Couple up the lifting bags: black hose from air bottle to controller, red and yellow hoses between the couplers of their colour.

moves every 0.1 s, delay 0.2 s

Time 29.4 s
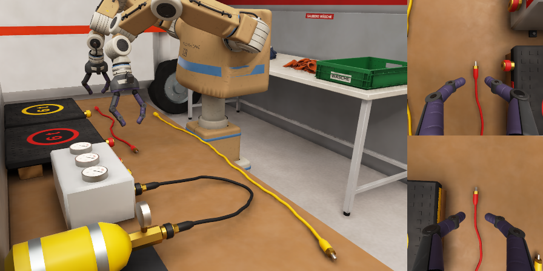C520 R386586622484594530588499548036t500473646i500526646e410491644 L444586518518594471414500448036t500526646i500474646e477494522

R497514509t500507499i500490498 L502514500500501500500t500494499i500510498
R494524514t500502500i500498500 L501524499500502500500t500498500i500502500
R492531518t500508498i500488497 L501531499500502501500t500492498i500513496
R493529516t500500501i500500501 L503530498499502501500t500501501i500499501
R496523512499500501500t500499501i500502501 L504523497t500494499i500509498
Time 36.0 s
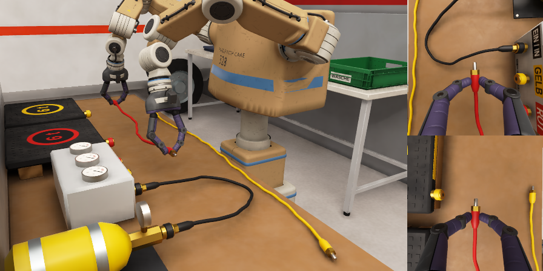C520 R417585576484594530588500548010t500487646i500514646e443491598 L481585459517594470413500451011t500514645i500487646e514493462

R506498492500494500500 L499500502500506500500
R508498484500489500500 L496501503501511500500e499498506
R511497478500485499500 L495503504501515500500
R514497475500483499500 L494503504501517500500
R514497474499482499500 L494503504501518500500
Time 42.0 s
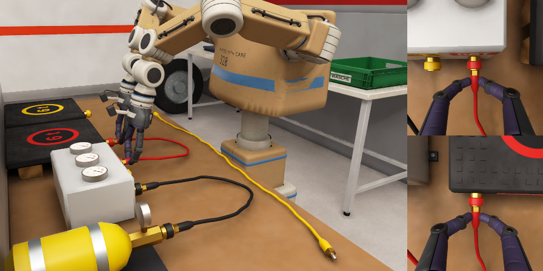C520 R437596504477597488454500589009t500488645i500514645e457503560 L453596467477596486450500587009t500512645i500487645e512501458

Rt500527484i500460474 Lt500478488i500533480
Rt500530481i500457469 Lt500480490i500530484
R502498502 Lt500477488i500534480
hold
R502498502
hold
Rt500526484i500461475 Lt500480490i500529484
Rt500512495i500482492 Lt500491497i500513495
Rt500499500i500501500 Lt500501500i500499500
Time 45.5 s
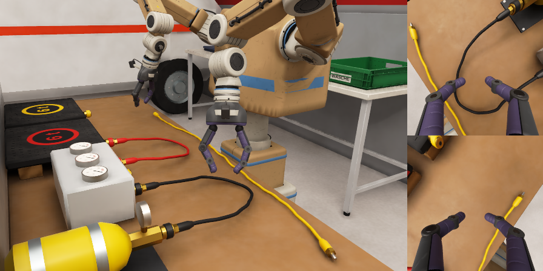C520 R443585578474595517551499586037t500473646i500526647e446484602 L517585430501595469400501502037t500527646i500474647e549488426

R501500543501518501500 L536499476498482499500
R501500543501518501500e503504533 L536499477499482499500
R500499542501517501500e505504534 L535500478499483500500e530507493
R501499540501516501500e506508535 L533500478498483500500
R501500531501513501500e505508526 L526499483498487500500
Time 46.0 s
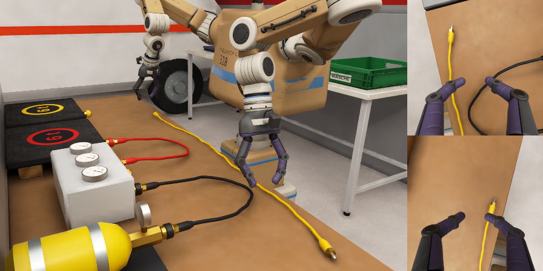C520 R443586602480594526577499563037t500473646i500526647e446486622 L537585417511595470405501467037t500527646i500474647e568492419

R501500521501508500500e505503516 L517499490499492500500
R500499511501504500500e502502507 L509499494499495499500
hold
hold
R501499501
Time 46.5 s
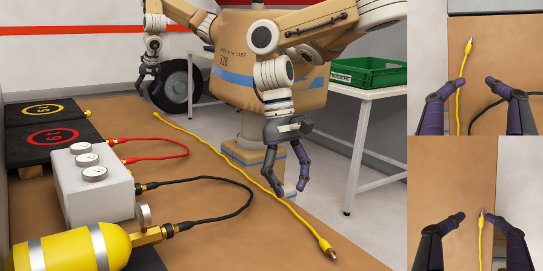C520 R443586615484594530587499549037t500473646i500526647e449489636 L547586410517594471413500451037t500527646i500474647e579496417

hold
hold
hold
L500498501
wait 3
B498506500
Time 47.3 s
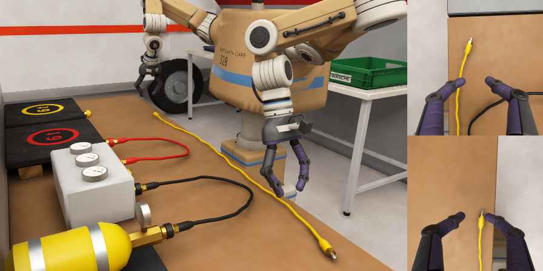C520 R443586615484594530587499549037t500473646i500526647e449489635 L547586410517594470413500451037t500527646i500474647e578495417

B493518500
B489528500
B488531500
B489527500
B493518500
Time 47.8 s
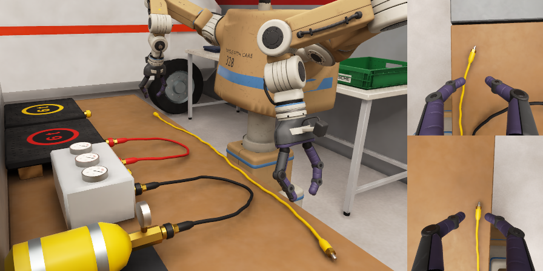C520 R450586609484594530587499549037t500473646i500526647e455489630 L555586404517594470413500451037t500527646i500474647e585496412

hold
hold
hold
hold
hold
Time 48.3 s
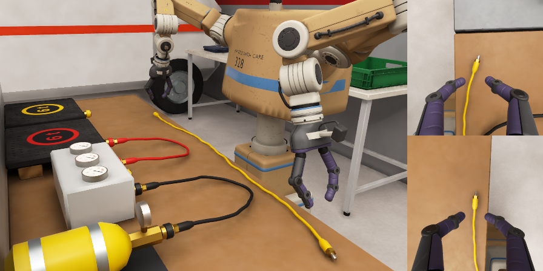C520 R455586605484594530587499549037t500473646i500526647e461489625 L559585400517594470413501451037t500527646i500474647e590495407

hold
hold
hold
R500503502t500503500i500495499 L502503500500503500500t500497499i500505499
R499509504500501500500t500511497i500482495 L504508498500507500500t500488497i500517495
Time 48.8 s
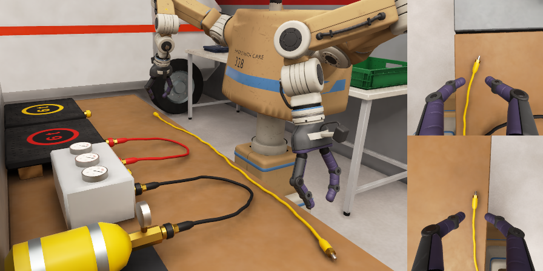C520 R455586604484594530587499549037t500473646i500526647e461489625 L560586400517594470413500451037t500527646i500474647e591495407

R498516506500502501500t500505499i500492498 L505515495500511500500t500495499i500507498
R497521507500502501500t500499501i500503501 L506520493500514500500t500488496i500517494
R496523507500503500500 L507523493500516501500t500505502i500492503
R497523508499503500500t500498501i500505502 L506523493499516501500t500504502i500492503
R498522508499502501500 L506521493499512501500
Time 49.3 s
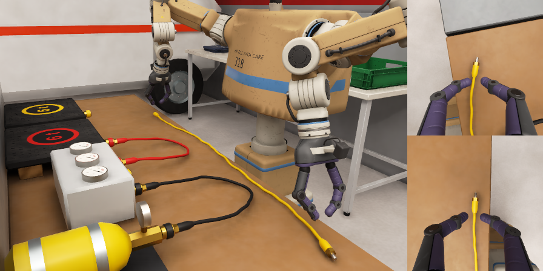C520 R453594607485594531588499547025t500478645i500519645e459494625 L561593397512594468405501468011t500516643i500488642e594501405

R497518507t500501500 L505517494500508500500t500502501e513519498
R498514505 L503515495500504500500e507518498
R499512505 L502513495e502512499
R499509504 L501509497e500508499
R499506503e500508503 L501506499
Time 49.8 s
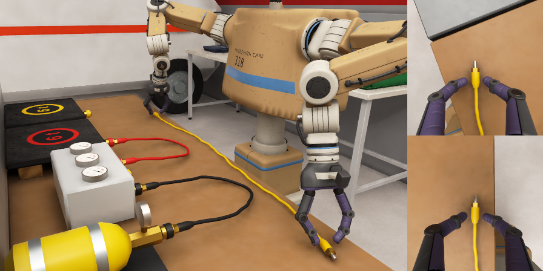C520 R452605610485594531590500544028t500477646i500522647e456503626 L563605393506594467401501484028t500523646i500478646e602511404

Re500506502
hold
L501500500
Ri500501500
Rt500505500i500496500 L501500501500500500500t500495500i500504500
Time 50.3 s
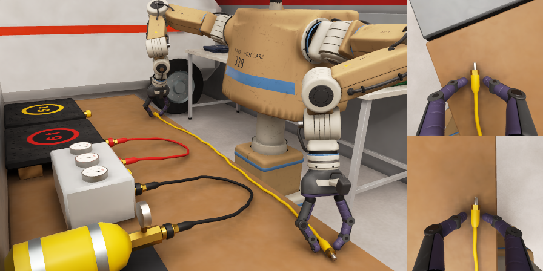C520 R451607611485594531590500544028t500477646i500521646e456506627 L563607392505594466401500484028t500523646i500478646e603514404

hold
hold
Rt500505500i500496500 L502500501t500495500i500504500
Rt500505500i500496500 Lt500495500i500504500
Rt500505500 Lt500495500i500504500
Rt500505500i500496500 Lt500495500i500504500
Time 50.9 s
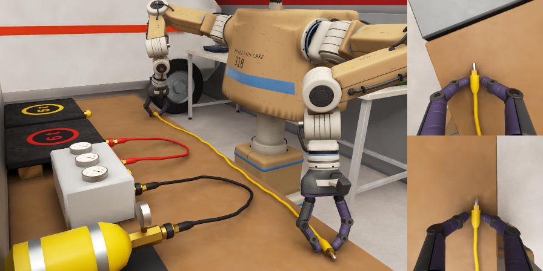C520 R451607611484594530590501544020t500481646i500518646e456506628 L563607392505594466401500484020t500518646i500482646e603514404

Rt500505500i500501500 Lt500499500i500500501
Rt500506498i500492497 Lt500488494i500518492
Rt500518491i500473487 Lt500476487i500535480
Rt500528483i500458473 Lt500468480i500545468
Rt500531480i500456468 Li500543469
